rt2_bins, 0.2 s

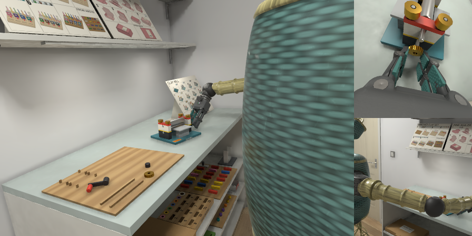R 848 -384 41, -6 70 -71, 100 9 0, 30. Base. Camera -102 480 395, 76 -60 -24, -63 -77 -7

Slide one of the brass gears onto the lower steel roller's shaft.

0 128 133 128 128 128 128 255 128 128 128
